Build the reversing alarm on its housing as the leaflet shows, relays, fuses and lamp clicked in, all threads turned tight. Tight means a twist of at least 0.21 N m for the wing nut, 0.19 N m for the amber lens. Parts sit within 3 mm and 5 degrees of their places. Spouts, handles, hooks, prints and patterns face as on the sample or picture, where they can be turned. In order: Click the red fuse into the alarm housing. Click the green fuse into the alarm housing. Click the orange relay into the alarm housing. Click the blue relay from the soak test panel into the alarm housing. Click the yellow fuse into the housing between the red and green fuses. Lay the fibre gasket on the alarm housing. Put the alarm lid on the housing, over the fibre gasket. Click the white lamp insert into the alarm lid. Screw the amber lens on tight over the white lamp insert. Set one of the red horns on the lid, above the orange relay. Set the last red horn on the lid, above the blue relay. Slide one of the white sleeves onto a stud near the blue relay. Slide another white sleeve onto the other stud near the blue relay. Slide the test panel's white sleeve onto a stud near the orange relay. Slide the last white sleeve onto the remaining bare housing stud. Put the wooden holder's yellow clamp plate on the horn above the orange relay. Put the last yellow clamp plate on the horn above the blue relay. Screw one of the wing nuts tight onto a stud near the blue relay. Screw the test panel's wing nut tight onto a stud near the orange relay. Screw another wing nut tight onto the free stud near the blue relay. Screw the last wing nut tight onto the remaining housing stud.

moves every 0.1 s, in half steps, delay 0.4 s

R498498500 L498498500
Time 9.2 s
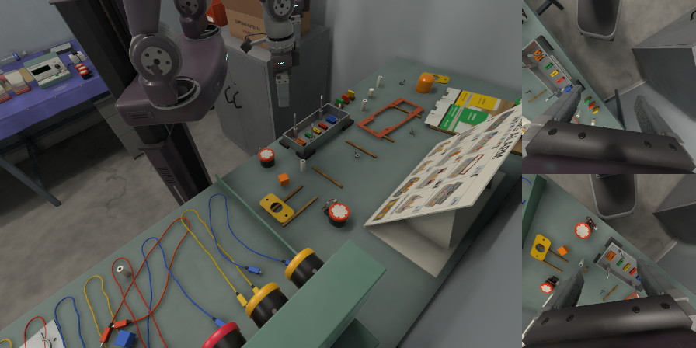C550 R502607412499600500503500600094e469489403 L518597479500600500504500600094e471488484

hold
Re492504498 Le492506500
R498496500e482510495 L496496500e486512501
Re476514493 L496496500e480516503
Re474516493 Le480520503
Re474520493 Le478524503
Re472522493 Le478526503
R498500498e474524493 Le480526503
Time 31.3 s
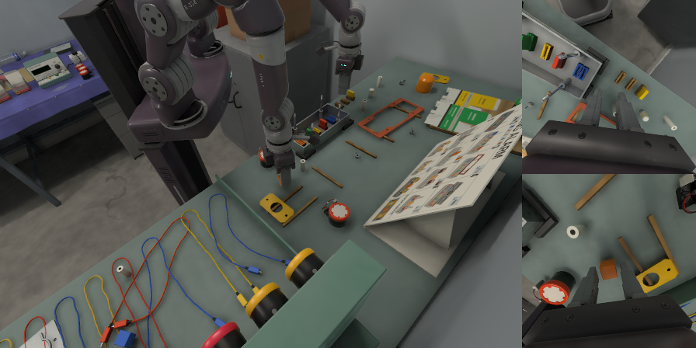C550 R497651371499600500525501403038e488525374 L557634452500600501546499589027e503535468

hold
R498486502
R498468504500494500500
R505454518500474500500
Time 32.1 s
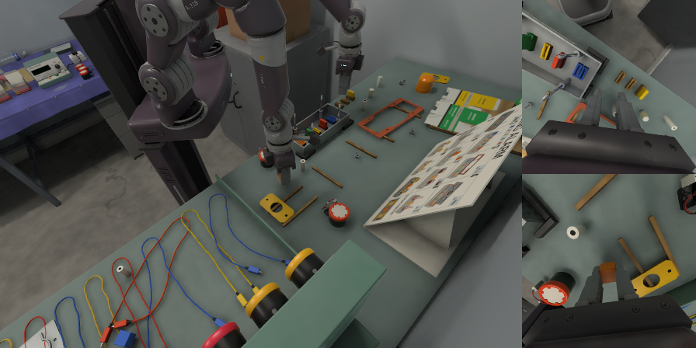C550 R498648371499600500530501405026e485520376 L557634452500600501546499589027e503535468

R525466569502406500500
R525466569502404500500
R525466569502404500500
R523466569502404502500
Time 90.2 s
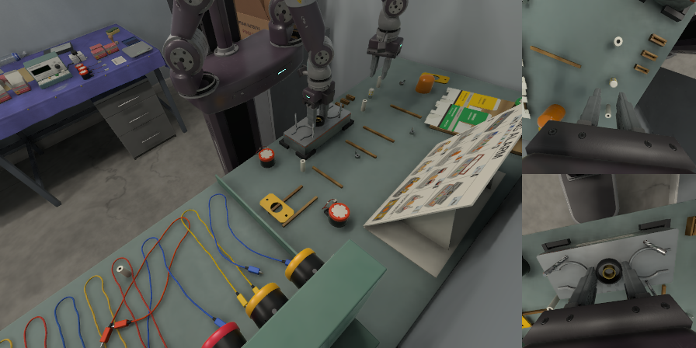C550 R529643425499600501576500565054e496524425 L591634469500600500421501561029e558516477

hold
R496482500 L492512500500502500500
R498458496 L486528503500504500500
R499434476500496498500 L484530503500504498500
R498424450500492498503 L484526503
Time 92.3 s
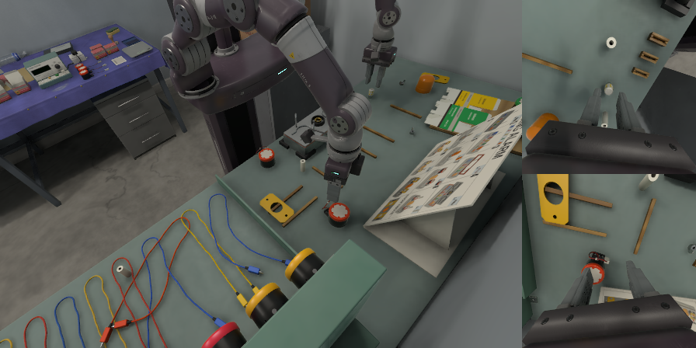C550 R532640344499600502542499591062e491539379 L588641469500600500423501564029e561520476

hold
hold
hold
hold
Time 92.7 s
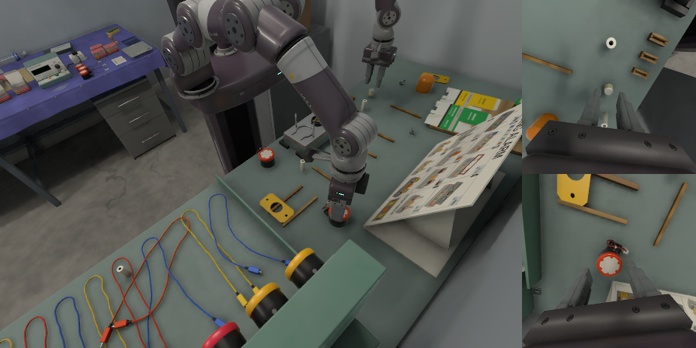C550 R532641338500600501539499592063e491543376 L588641469500600500423501564029e561520476

L498510500
L498524500
L498530500502500500500
L498532502
L498528502500500498500
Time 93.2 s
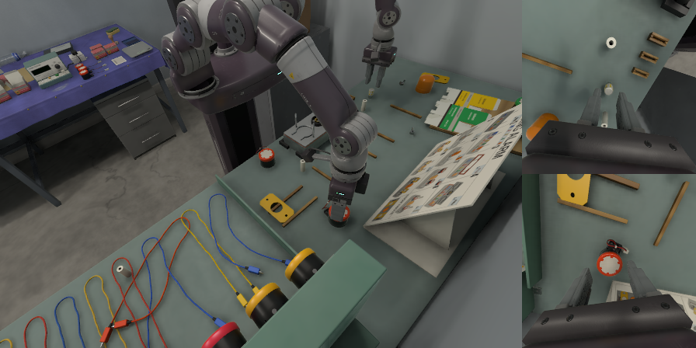C550 R532641338500600501539499592063e491543376 L588642469500600500423501564029e561520476

L498522500
L498510500
hold
hold
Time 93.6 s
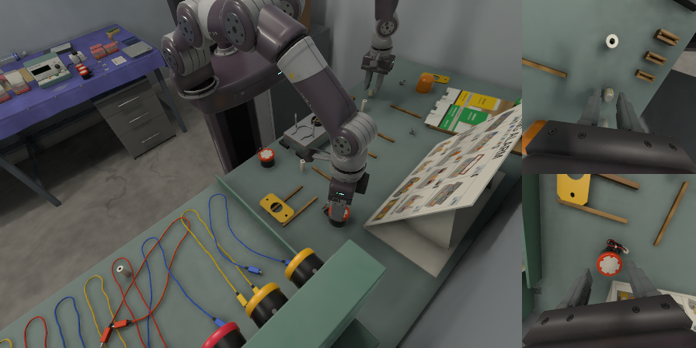C550 R532641338500600501539499592063e491543376 L588650469500600500423500564029e565526475

L498498500500500500471
hold
hold
hold
hold
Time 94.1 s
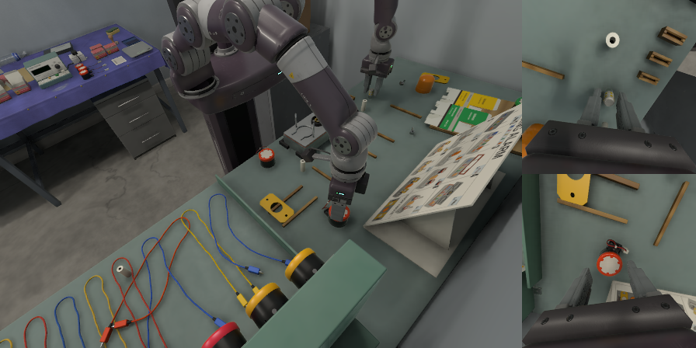C550 R532641338500600501539499592063e491543376 L588651469501600500423500564029e566527474

hold
L496480500
L492460496500502500500
R496498500 L469448479500514500500
L442446459500528500500
L421452440500536500500
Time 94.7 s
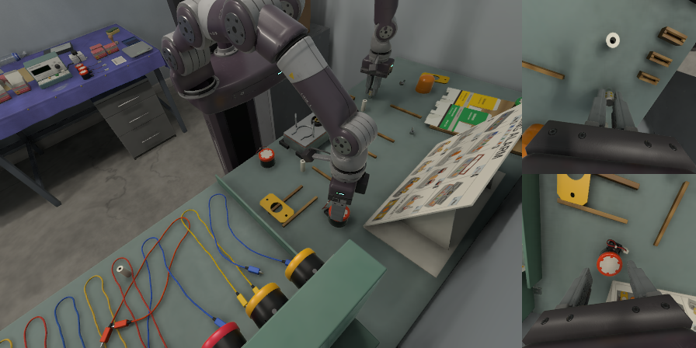C550 R532641338500600501539499592063e491543376 L588651469501600500423500564016e565526474

L409458430500542502500
L407464430498544502500
L407468430498544502500
L405468428498544504500
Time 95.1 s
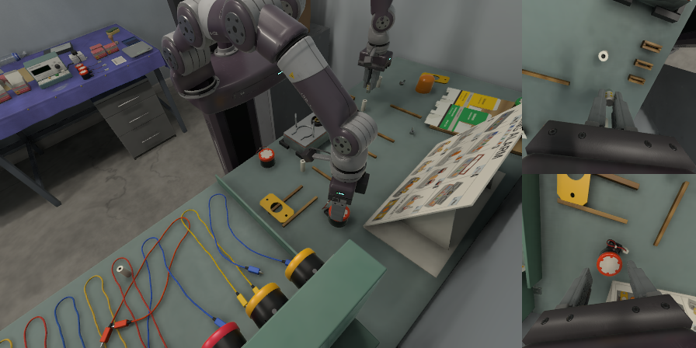C550 R532641338500600501539499592063e491543376 L580640462502600501433501574016e553516470

L403470428500544504500
L404474426498544502500
L405482428498544502500
L411496434498542504500
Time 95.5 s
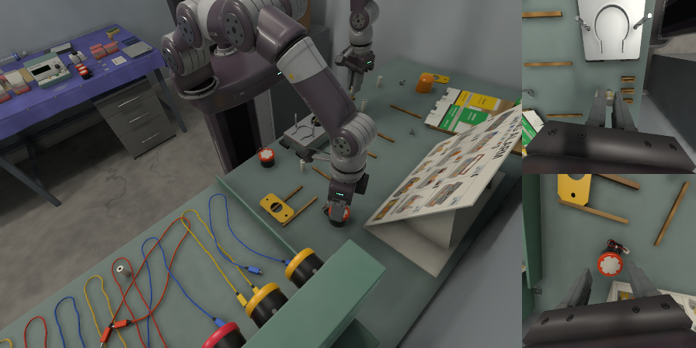C550 R532641338500600501539499592063e491543376 L560632446502600501460500592016e537509462

L421512442498538504500
L448524462498524502500
L475526483498510502500
L492516494
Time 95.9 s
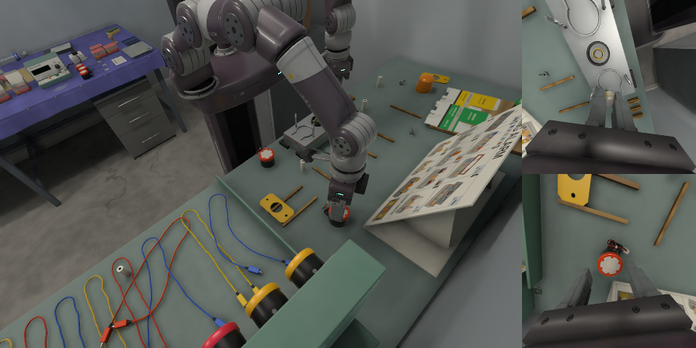C550 R532641338500600501539499592063e491543376 L539628430502600500493500600016e524507456

L498506500
hold
hold
hold
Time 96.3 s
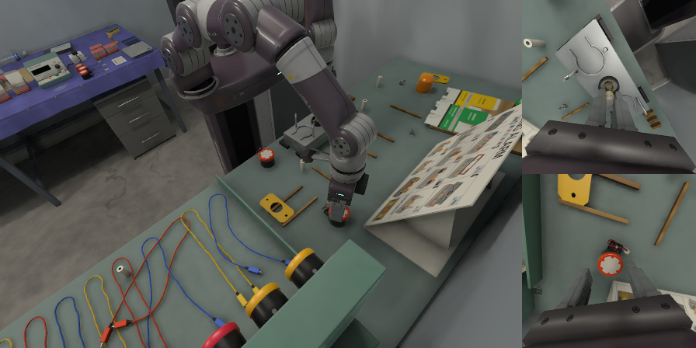C550 R532641337500600501539499592063e491543376 L530632423501600500508500600016e522511450

hold
L500498502
hold
hold
L500506504
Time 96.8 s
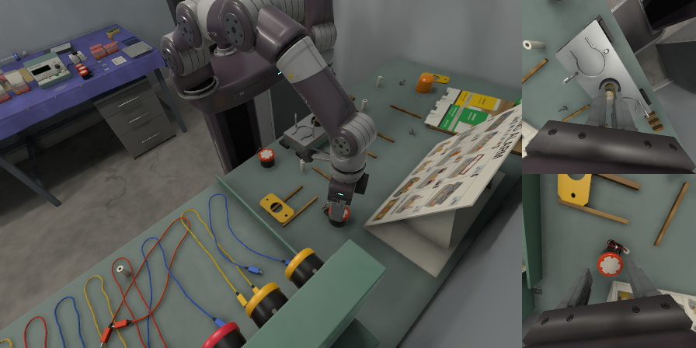C550 R532641338500600501539499592063e491543376 L530633423501600499508501600016e522511449

L500514506
L500514504
L500508502
L500508502
L498508502
hold
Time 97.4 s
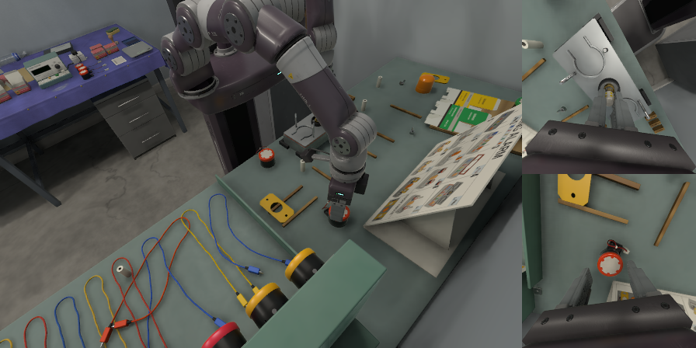C550 R532641338500600501539499592063e491543376 L530635424501600499508500600016e523513448

hold
hold
L500504502
L500512502
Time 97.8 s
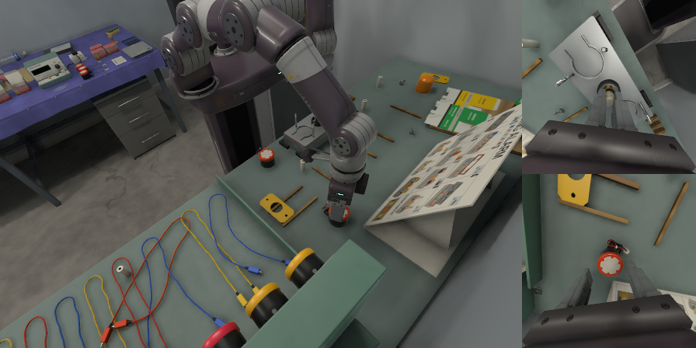C550 R532641338500600501539499592063e491543376 L530637424501600499508501600016e523514446

L500514500
L498514500
L498520502
L498524502
L500526502
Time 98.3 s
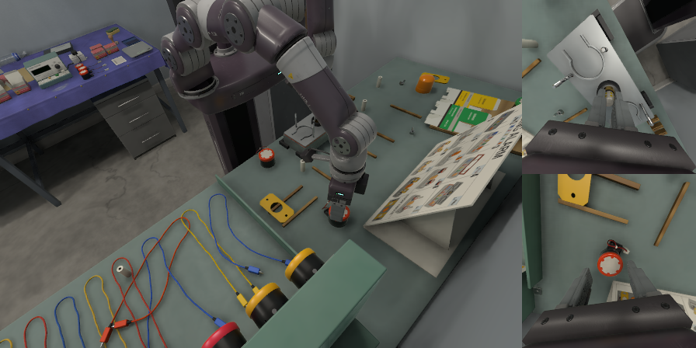C550 R532641338500600501539499592063e491543376 L530638424501600499508501600016e524515445

hold
hold
hold
L498518502
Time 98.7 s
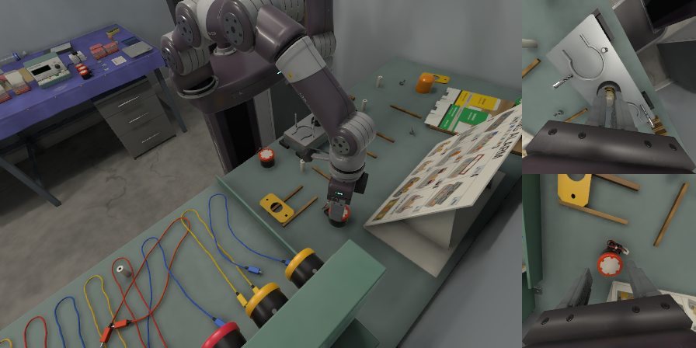C550 R531641338500600501539499592063e491544376 L530638424501600499508501600016e524515445

L498512502
L498506502
L498500502500500500511
hold
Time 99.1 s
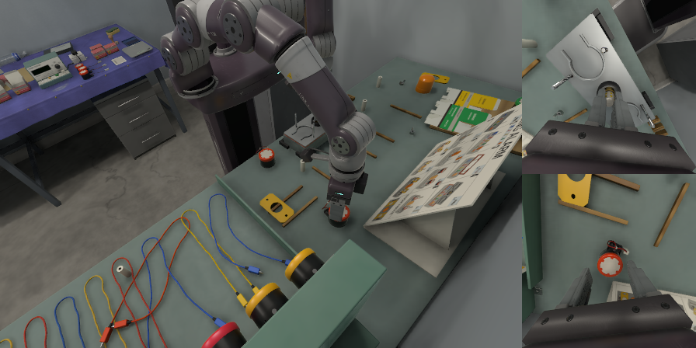C550 R531641338500600501539499592063e491544376 L530639424501600499508501600016e524515445

hold
hold
hold
hold
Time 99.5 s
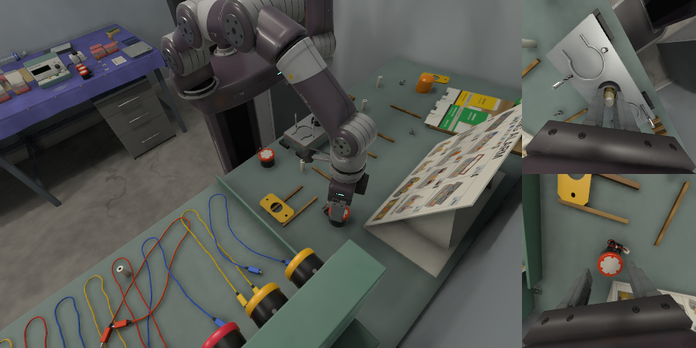C550 R532641337500600501539499592063e491543376 L530639423501600499508501600027e523515445

hold
L500482502
L502462502
L514450507500496500500
L531448519500488500506
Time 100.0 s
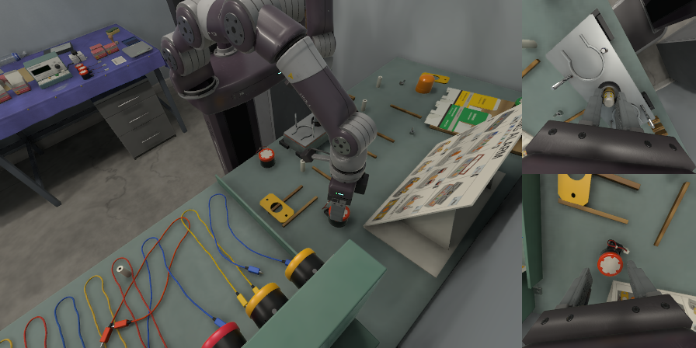C550 R532641338500600501539499592063e491543376 L530639424501600499508501600027e523515445

L562462531500478500500
L590480542502470500504
L602496547502464500500
L604504547502462500504
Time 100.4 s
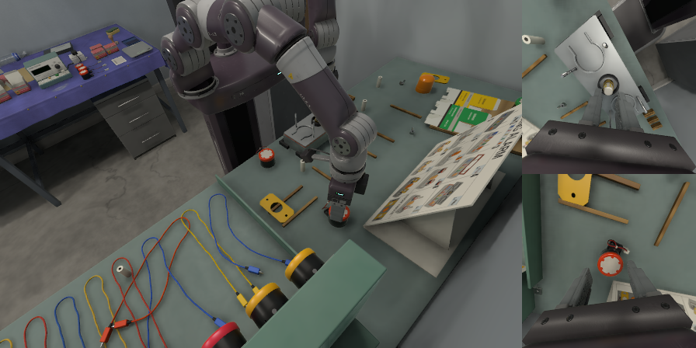C550 R531641338500600501539499592063e491543376 L534629425501600499504501600033e523508454

L604506549502464498500
L604508549502464498505
L604510549502464498500
L605512551502462496504
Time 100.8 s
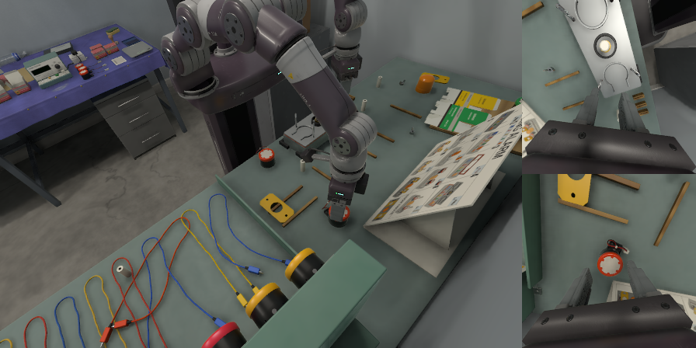C550 R532641338500600501539499592063e491543376 L555627435499600499478501598041e534508460

L604514549502462496500
L606514549502464498505
L604512549502464498500
L604512549500462496504
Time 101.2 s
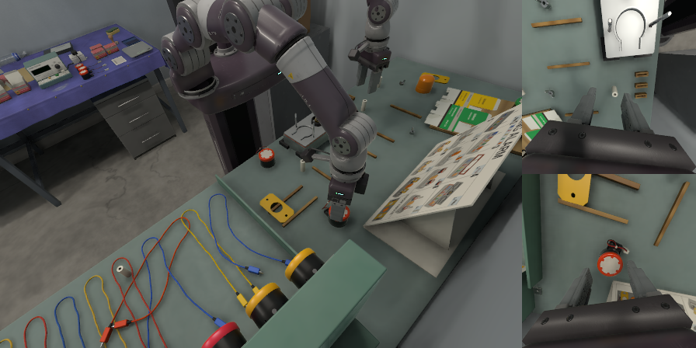C550 R532641338500600501539499592063e491543376 L578629445500600500453500588050e548512465

L604512549500464496500
L604512549502464498505
L604514549502464498500
L602514547502464498504
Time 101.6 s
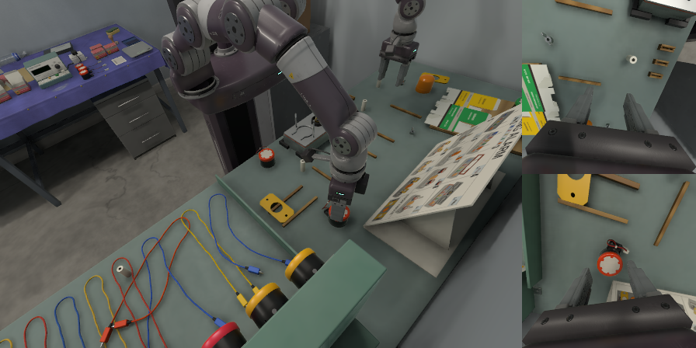C550 R532641338500600501539499592063e491543376 L601632456500600499430500571059e561519470

L596512544502466498500
L584510538500470498500
L559506529500478496500
L537504518502486496500
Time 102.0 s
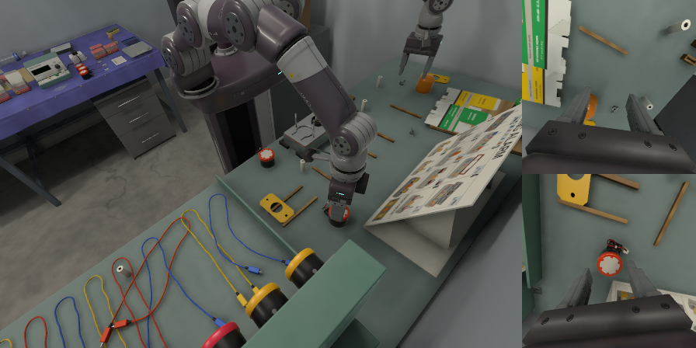C550 R532641338500600501539499592063e491543376 L624635467499600500413500550068e574530476

L516502509
L504498504500498498500
L498498500
hold
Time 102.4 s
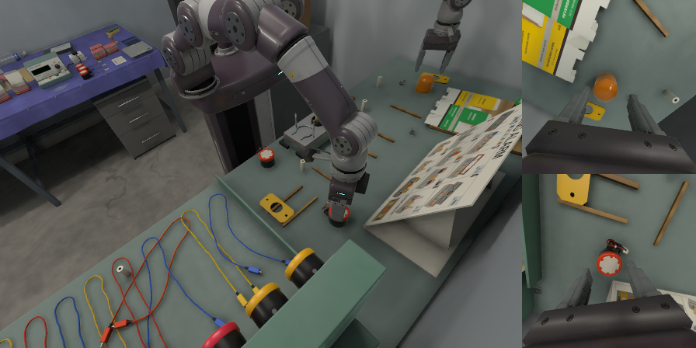C550 R532641338500600501539499592063e490543376 L638637473500600500406500534068e581539480

hold
hold
hold
L496496500
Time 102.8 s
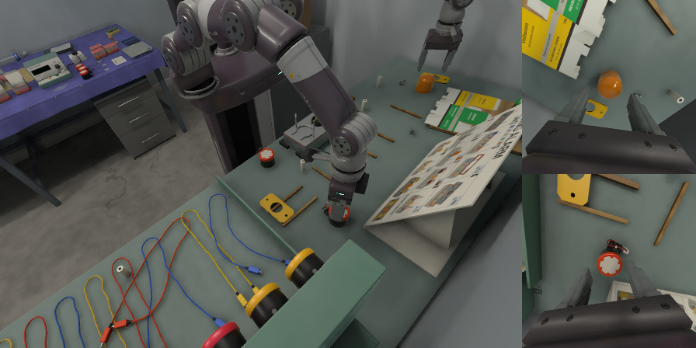C550 R532641338500600501539499592063e491543376 L639637474501600500406501534068e581540480

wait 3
L496510498
L494524498
L496532498
L498532498
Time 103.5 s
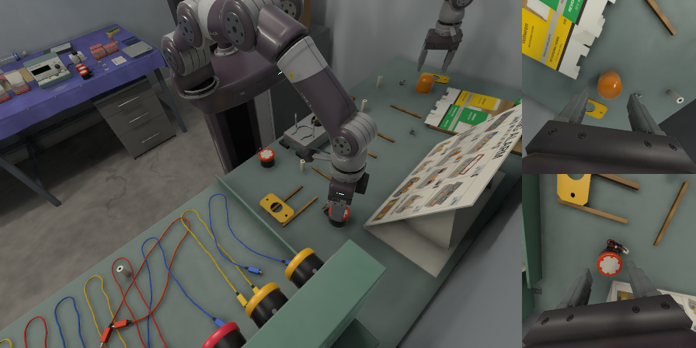C550 R532641338500600501539499592063e491543376 L639637474501600500406501534068e581540480

L496534500
L496532500
L496530500
L498522500
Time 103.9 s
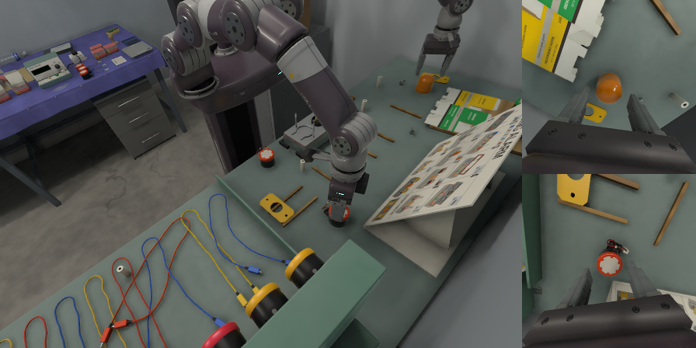C550 R532641338500600501539499592063e491543376 L638643473501600500406500534068e583544480

L498512500
hold
hold
L496496500500500500460
